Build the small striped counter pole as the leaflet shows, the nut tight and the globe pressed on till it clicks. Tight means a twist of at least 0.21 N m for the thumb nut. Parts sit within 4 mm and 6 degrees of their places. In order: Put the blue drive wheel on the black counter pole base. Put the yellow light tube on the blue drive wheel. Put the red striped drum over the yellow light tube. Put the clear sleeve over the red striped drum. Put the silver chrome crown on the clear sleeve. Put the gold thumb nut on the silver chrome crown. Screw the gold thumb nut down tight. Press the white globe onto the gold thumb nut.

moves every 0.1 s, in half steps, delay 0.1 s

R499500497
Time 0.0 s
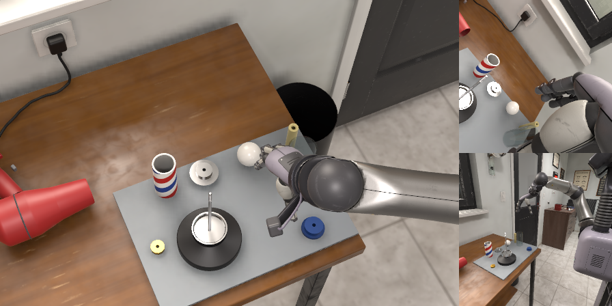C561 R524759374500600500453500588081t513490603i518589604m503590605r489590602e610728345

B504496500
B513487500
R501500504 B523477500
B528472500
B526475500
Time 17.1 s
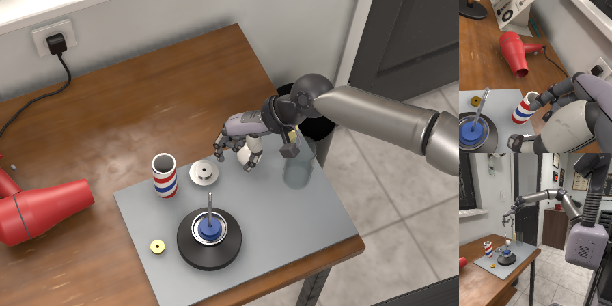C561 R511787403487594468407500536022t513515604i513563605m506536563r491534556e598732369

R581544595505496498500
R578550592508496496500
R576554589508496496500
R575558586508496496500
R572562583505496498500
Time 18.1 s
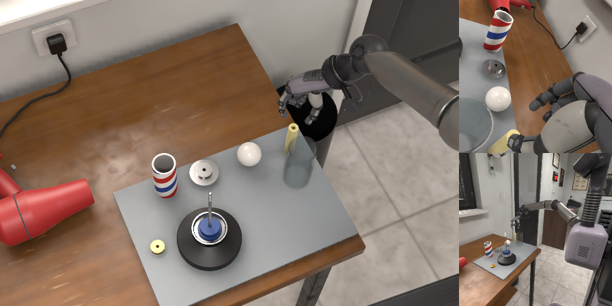C561 R541809439492596475405500530022t513515604i513563605m506536563r491534556e606753384

R505512504
hold
hold
hold
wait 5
R491510495
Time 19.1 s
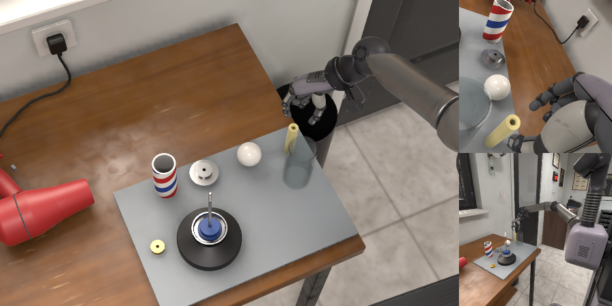C561 R542813441492597476405500530022t513515604i513563605m506536563r491534556e606756385

R484526492
R482538491
R487544493t500504500i500496500
R493540495t500505500
R497534497i500495500
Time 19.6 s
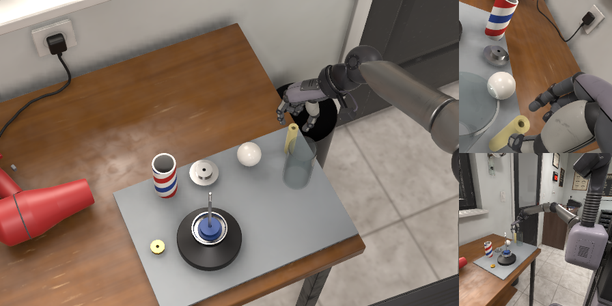C561 R540819440493597476405500530019t513517604i513561605m506536563r491534556e605758386

R499520497t500504500i500495500
Rt500503500i500495500
Rt500504500i500495500
Rt499504500i500495500
Rt499504500i500495500
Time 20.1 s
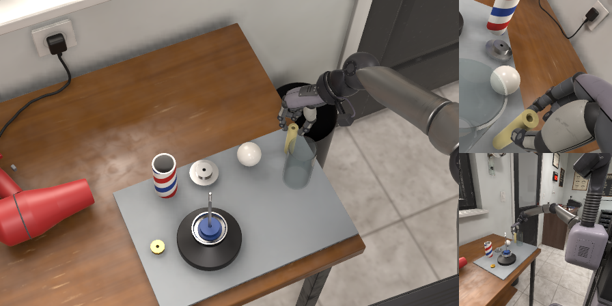C561 R540823440492597476405500530010t513523604i513554605m506536563r491534556e605760387

Rt500501500i500498500
Rt501505499i501494498m500500499r500500499
Rt501509497i501491496m500500497r500500497
R499490497t501511496i502490496
R499474497t501512497i502490497m500500497
R494454498m500500497r500500498
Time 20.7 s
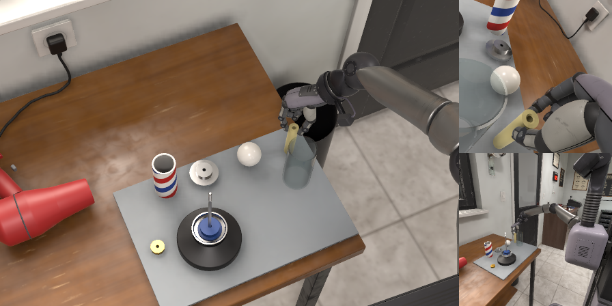C561 R540823440492597476405500530007t513524604i513551605m506536560r492534553e605760387

R487440500r500500498
R472424496m500500497r500500498
R453410489
R439400476i501489496m500500497r500500498
R433396463
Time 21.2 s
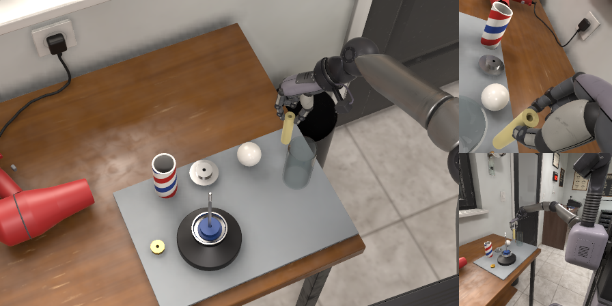C561 R537812440492597476405500530006t513525604i514552605m506536556r492534551e602755385

R430398452
R431402443i502489497m500501498r500501498
R430406435
R430408428
R432412423
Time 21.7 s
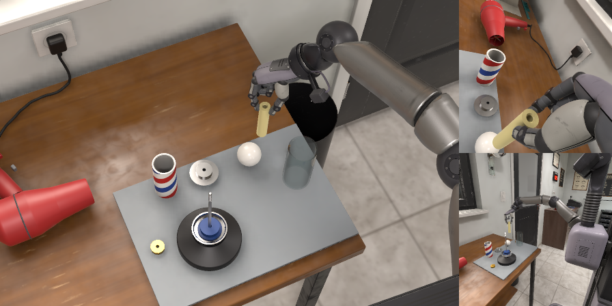C561 R522789430492597476405500530007t513525604i513552605m506537553r492534548e594745379

R434416417r500501499
R436422411
R438428406499500502500
R443440399
R447452392
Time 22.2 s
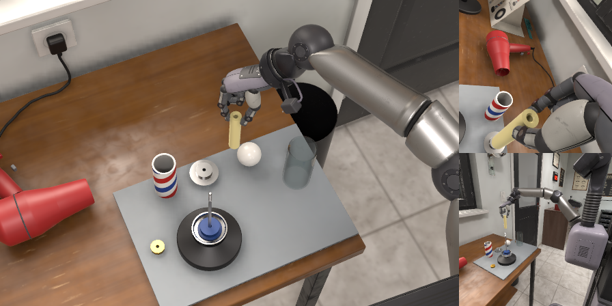C561 R508772413492597476405500530007t513525604i513552605m506537553r491536547e589735369

R458468393500502500500
R467484401
R480498420
R489504443
R496504464
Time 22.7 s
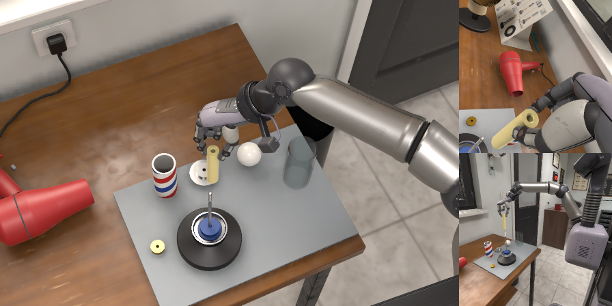C561 R499766392492597476405500531007t513525604i513552605m506537553r491536547e588726358

R498502482
hold
hold
hold
R499504497
R499508497502500501500
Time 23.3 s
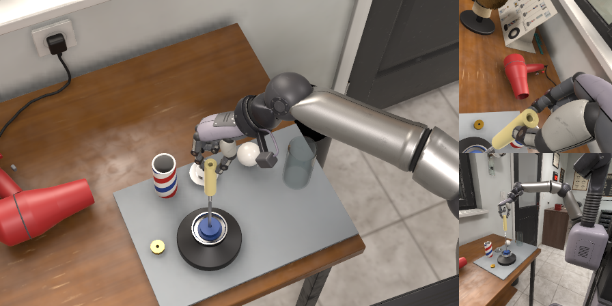C561 R499767388492597476405500531007t513525604i513552605m506537553r491536547e589725356

R499512497
R498512499
R500512500
R501514498
R501512498
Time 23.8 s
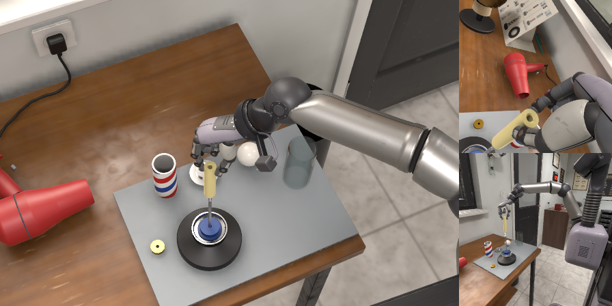C561 R498769388492597476405499531007t513525604i513552605m506537553r491536547e589725356

R499512497
hold
hold
hold
hold
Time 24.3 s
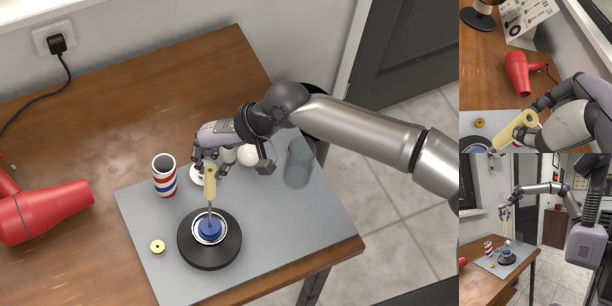C561 R498771388492597476405499531007t513525604i513552605m506537553r491536547e590725357

hold
hold
R500500500
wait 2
R501518498
R501538498
R501564498
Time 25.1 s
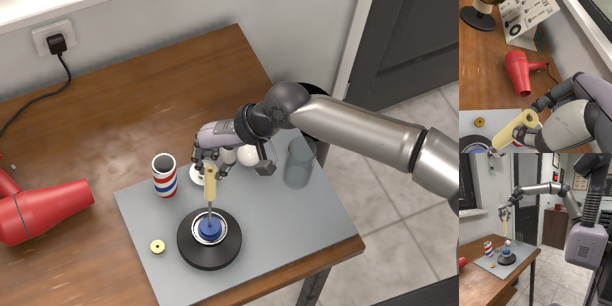C561 R499773388492597476405499531007t513525604i513552605m506537553r491536547e590725357

R500582500
R498594499
R499598497
R501596498
R501588498
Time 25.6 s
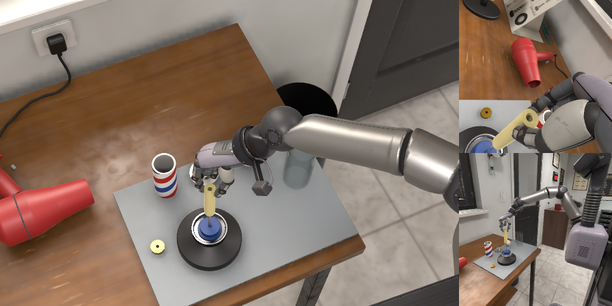C561 R499791388492597476405499531007t513525604i513552605m506537553r491536547e589728361

R501572498
R499554497t501508498i501492498
R499538497t500503499i500497499
R499524497t500499500i500501500
R501514498t500498500i500502500
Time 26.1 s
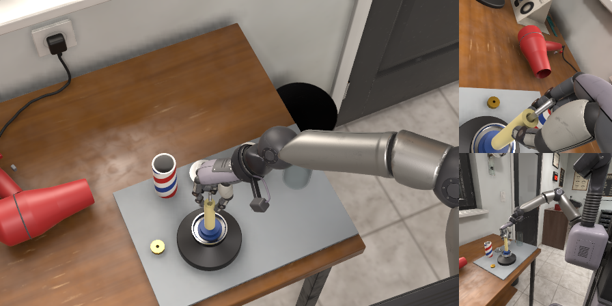C561 R499804388492597476405499531008t514524604i513552606m506537553r491536547e587732366

R501506498t500497500i500503500
Rt500496500i500504500
Rt500492500i500509500m500499504r500499504
Rt500494500m500498506
Rt499496500m499499507r500499505
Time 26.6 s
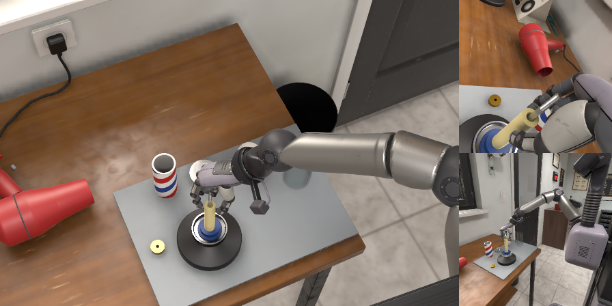C561 R499806388492597476405499531018t513518604i513560606m506537555r492535549e587733367

Rm499500505r500499505
R499490497m500501504
R501474498r500500503
R505460510502506501500t500493500i500507500
R514454533500516500500t500487500i500513500
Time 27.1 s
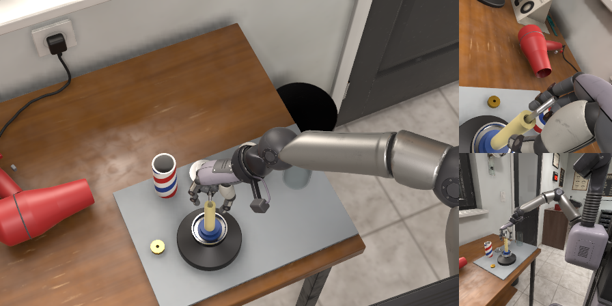C561 R499804388491597477405499531022t513515604i513564606m505537562r492534555e587732366

R513464560500528500500
R500482583500536500500
R478502592500542500500
R457518591500544500500
R440530578500546500500
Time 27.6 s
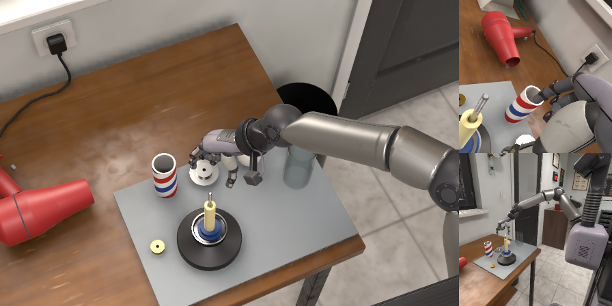C561 R498799403486597479414499552041t513502604i513576606m506537562r492534555e585731364

R428538564500544500500
R424540547500540500500
R428538529500536500500
R440530514502528501500
R454522505502518501500
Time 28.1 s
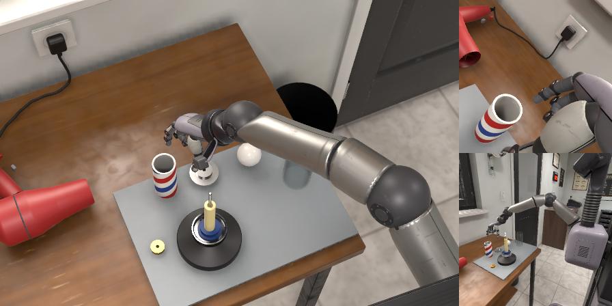C561 R484807415481597482434501575042t513502604i513576606m506537562r492534555e566741362

R470514500502510501500
R484508498
hold
R499500497
hold
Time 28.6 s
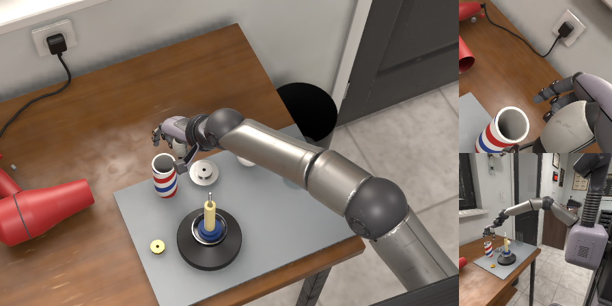C561 R479809416480597484438500579042t513502604i513576606m506537562r492534555e559746360

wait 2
R494512500
R487526502
R487538502
R489540500500502500500t500504500i500497500
R496538499t500505500i500496500
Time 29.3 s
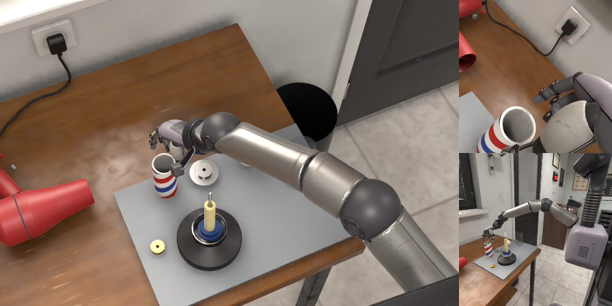C561 R477814416480597484438500579041t513502604i513576606m506537562r492534555e557749361

R498532499t500505500
R501520498t500504500i500496500
Rt500504500i500496500
R501502498i500496500
Rt500504500i499496500
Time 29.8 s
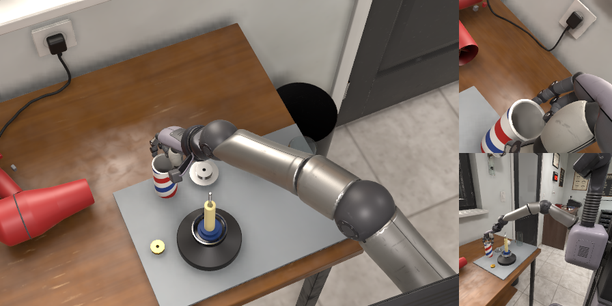C561 R477819416480597484439500579031t513509604i513570606m506537562r492534555e556752362

Rt500504500i499496500
Rt500504500i500495500
Rt500501500i500498500
Rt500505499i501495499m500500499r500500499
R501488498500498500500t500510499i501491499m500500497r500500497
R501468498500496500500t501512498i501489498
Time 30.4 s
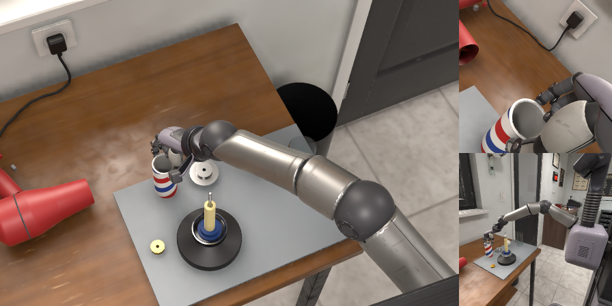C561 R477819416480597484439500579027t513512604i513566605m506537562r492534555e556752362

R501436496500490500500t501511499m500500497
R505402493500482500500t501512498i501487498m500500497r500500498
R509378486500474500500r500500498
R516366480500468500500m500500497r500500498
R523362470500466500500
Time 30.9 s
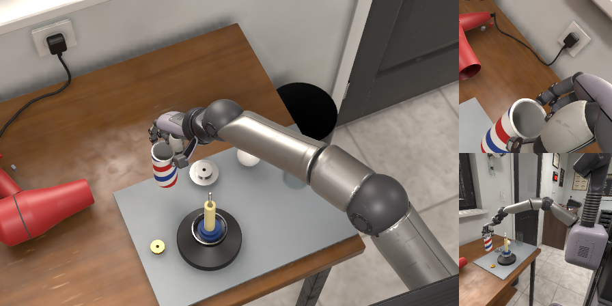C561 R477803415482597482430500572026t513513604i512565605m506537557r492534551e559747362

R529364461500466500500m500500498r500500498
R537368451500466500500m500500498
R542374443500466500500
R550384433500466500500m500501498r500501498
R557396425500466500500
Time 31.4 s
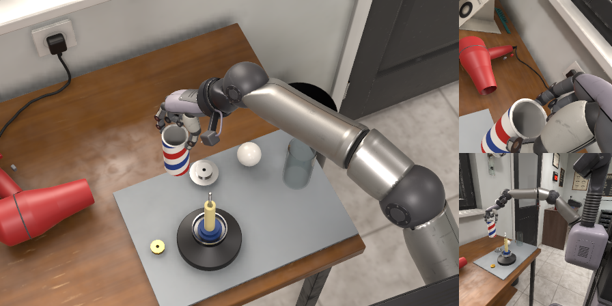C561 R484775406487597479415500552026t513513604i512565605m506537554r492534549e569736361

R561420420500468500500
R561448420498470499500
R552478432498476499500r500501499
R538498448498484499500
R522508468
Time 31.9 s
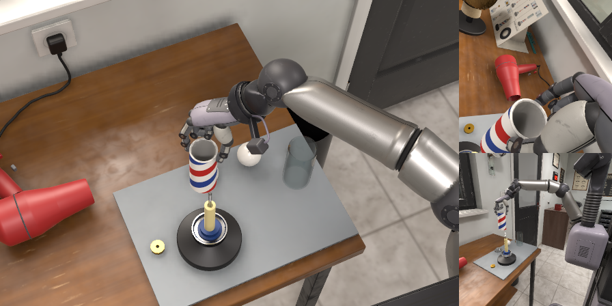C561 R496762392491597476406500535026t513513604i512565605m506538553r492535547e584725355

R511506483
hold
hold
hold
R501506498
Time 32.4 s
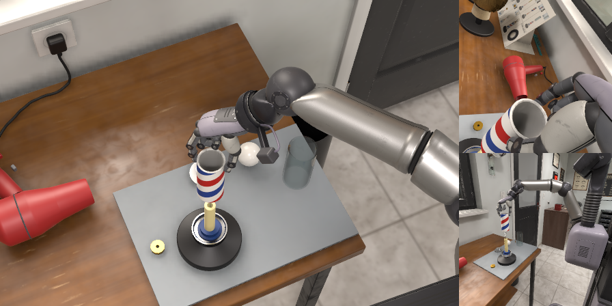C561 R499763388492597476405500531026t513513604i512565605m506538553r492536546e588723354

R501516498
R500536500
R500556500
R500580500
R501598498
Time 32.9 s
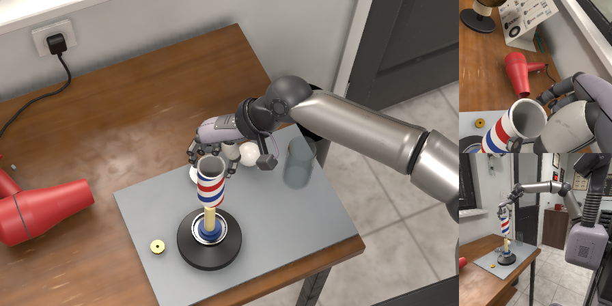C561 R499770388492597476405500531026t513513604i512565605m506538553r492536546e588724355

R501610498
R499612497
R499604497
R499590497
R501566498
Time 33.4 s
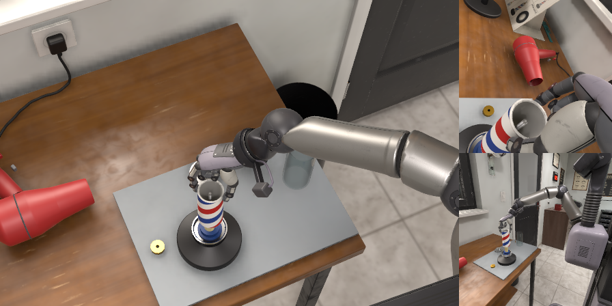C561 R499793388492597475405500531026t513513604i512565605m506538553r492536546e588728360

R501546498
R501530498
R499520497
R499516497
R499514497
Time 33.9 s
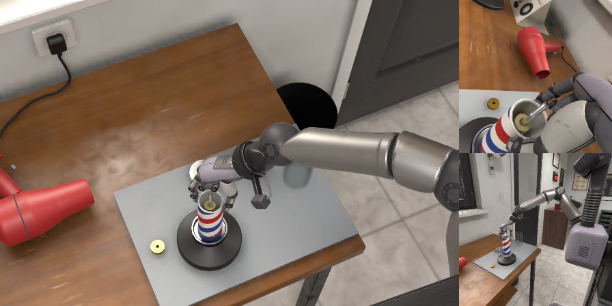C561 R499802388492597475405500531026t513513604i512565605m506538553r492536546e587731364

R499510497
hold
hold
hold
R501504498t500509499i501491499
R501510498t500503500i500497500
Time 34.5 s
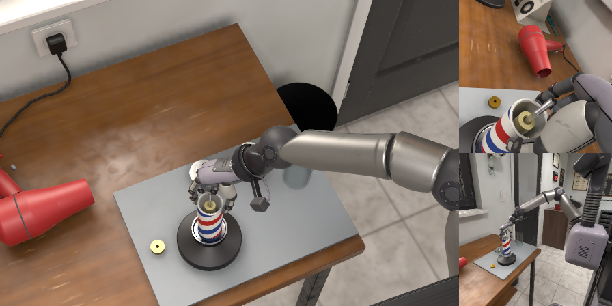C561 R499804388492597475405500531026t513513604i512565605m506538553r492536546e586731365

Rt500499500i500501500
Rt500498500i500502500
Rt500497500i500503500
Rt500496500i500504500
Rt500492500i500509500m500499504r500499504
Rm500500505
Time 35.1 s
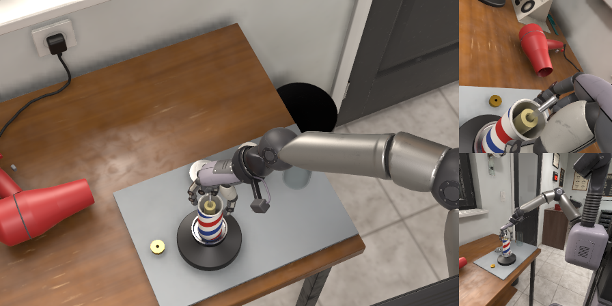C561 R499805388492597475405500531033t512508604i512570605m506538553r492536547e586732365

Rm500500505r500499504
Rm500500505r500499505
R498490499m500499504
R498474499m500499503r500499504
R501448498500502500500t500493500i500507500m500500502
